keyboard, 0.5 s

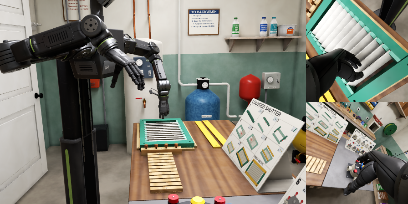R -83 126 818, 0 100 0, 94 0 -33, 81, tips 13 -10 103, 18 89 104, 3 90 105, -11 90 102, -24 88 86. L 44 447 1637, -3 77 64, -4 -64 77, 15, tips 13 -25 104, 20 -53 105, 5 -54 105, -8 -34 56, -18 -33 50. Base. Camera 539, 0 21 98, 100 2 0

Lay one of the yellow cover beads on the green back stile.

L> d29 f1 s8 k3 q8 l3 z33 thumb 0 17 0 index 0 -17 0 middle 0 -17 0
